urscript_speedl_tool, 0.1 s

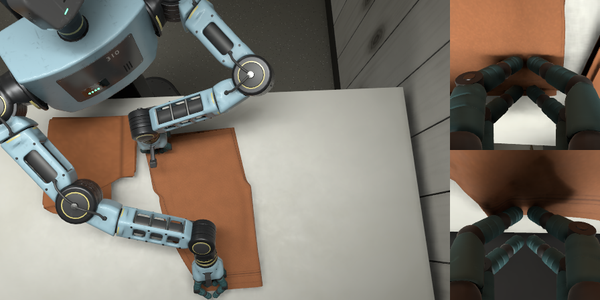R -42 1156 -144, 8 76 -64, 99 0 12, 3, tips 18 -9 131, 19 10 131, -19 9 131, -19 -9 131. L -211 1168 273, 0 100 0, -99 0 -12, 3, tips 19 9 131, 19 -10 131, -19 -9 131, -19 9 131. Base. Camera 1188, 0 98 22, 100 0 0

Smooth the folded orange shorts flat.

speedl(in_tool([0.000, 0.000, 0.000, 0.00, 0.00, 0.00]), a=5) # right
rq_move(247) # right
set_thumb([0.000, 0.000, 0.000]) # right
set_index([0.000, 0.000, 0.000]) # right
set_middle([0.000, 0.000, 0.000]) # right
set_ring([0.000, 0.000, 0.000]) # right
speedl(in_tool([0.000, 0.000, 0.000, 0.00, 0.00, 0.00]), a=5) # left
rq_move(247) # left
set_thumb([0.000, 0.000, 0.000]) # left
set_index([0.000, 0.000, 0.000]) # left
set_middle([0.000, 0.000, 0.000]) # left
set_ring([0.000, 0.000, 0.000]) # left
set_base([0.000, 0.000, 0.00])
